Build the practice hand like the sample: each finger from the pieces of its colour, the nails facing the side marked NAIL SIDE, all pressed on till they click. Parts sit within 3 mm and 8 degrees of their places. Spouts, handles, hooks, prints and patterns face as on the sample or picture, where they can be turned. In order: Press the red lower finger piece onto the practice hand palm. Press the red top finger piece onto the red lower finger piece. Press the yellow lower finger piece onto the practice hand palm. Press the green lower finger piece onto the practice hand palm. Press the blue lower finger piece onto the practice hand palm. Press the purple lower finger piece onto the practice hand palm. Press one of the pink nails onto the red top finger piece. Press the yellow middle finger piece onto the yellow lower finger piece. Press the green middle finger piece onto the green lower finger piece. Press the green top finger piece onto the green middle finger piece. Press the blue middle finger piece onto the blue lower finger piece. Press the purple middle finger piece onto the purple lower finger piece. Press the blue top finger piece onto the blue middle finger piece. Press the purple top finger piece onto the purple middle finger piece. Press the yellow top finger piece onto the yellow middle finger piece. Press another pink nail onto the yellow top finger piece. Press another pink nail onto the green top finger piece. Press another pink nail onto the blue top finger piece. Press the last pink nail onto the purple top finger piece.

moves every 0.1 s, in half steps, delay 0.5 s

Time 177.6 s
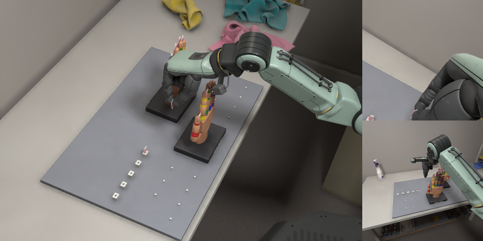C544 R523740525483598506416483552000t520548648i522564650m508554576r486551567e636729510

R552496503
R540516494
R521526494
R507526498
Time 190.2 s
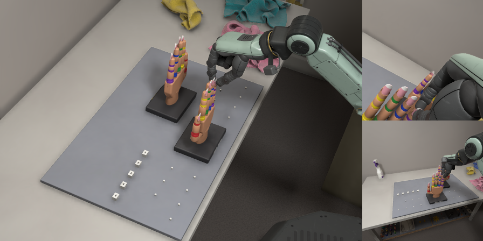C544 R548737539479597508418478553000t519547647i522567650m508554576r486551568e662729509

R498484499i500498500m500500506r500500504
R500468500t500497500i500500499
R500450500t500494500i499504499
R499438502497496495500t500491501i499508500
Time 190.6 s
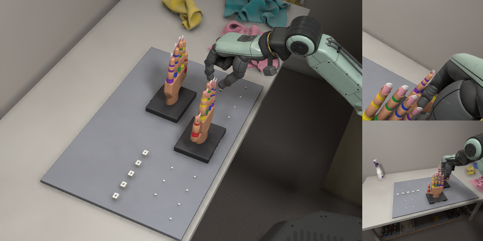C544 R548737539479597508418478553005t519540648i521575650m508553582r486548574e662729508

R496444507494490485500t501490500i499510500
R494460513492484478500t500489500i499511500
R499470521493484477500t500491500i499509500
R506474525494486479500
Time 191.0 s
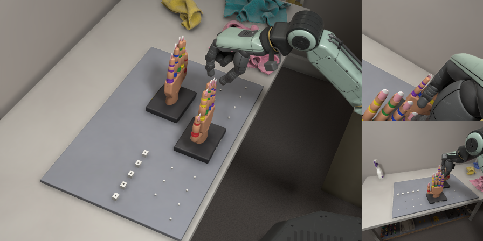C544 R548733539479597508418478553006t519538648i521574650m508552589r486548579e660729509

R509482522495490484500
R509488518498494489500i500501500
R505494510500496494500
hold
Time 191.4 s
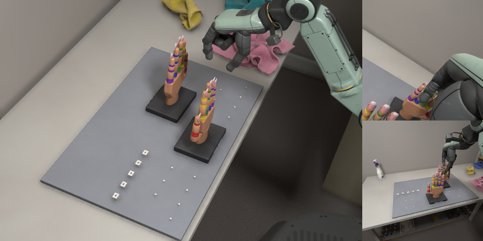C544 R548722541489599503412489547025t519526649i520587650m508552589r486548579e643730512

hold
hold
hold
hold
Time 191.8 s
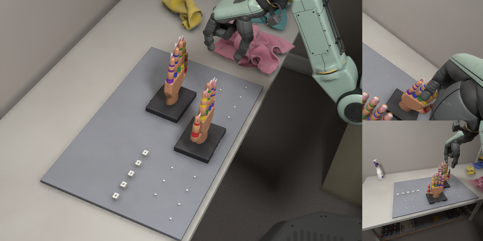C544 R550718545500600500409500541030t519522649i519590650m508552589r486548579e631728518

hold
hold
hold
hold
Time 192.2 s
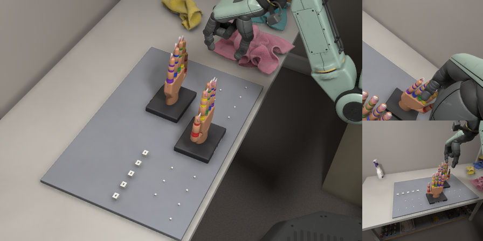C544 R550718545500600500409500541031t519522649i519591650m508552589r486548579e630727518

hold
hold
hold
hold
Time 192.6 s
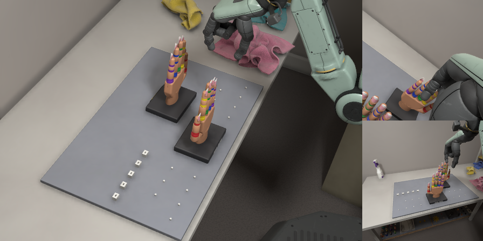C544 R550718545500600500409500541031t519522649i519591650m508552589r486548579e630727518

done
